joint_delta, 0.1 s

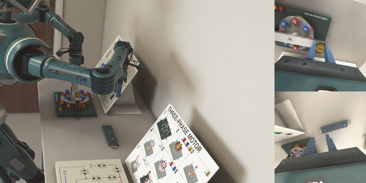R joints 91 60 -83 108 93 -97 71, 434 -282 176, 0 0 -100, -39 -92 0, 36. L joints 97 28 -102 111 93 -80 -117, 391 67 114, 1 0 -100, 34 94 0, 28. Torso joints 347. Base. Camera -470 -1583 896, 56 72 -41, 82 -56 13

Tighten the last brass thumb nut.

L499500500499500500497473 B500500500
